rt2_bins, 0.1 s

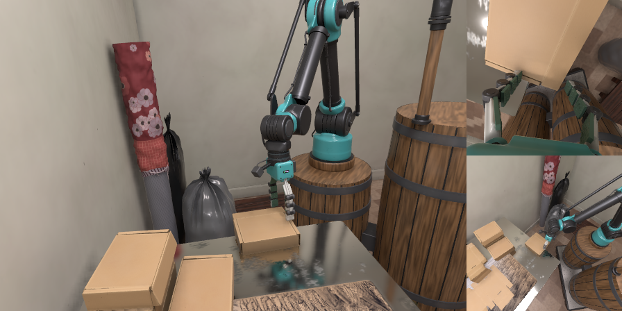R 178 500 47, -8 6 -99, 82 -57 -10, 89. Camera -180 1179 535, 57 -73 -37, -80 -59 -7

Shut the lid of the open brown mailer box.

0 127 129 128 127 127 132 60
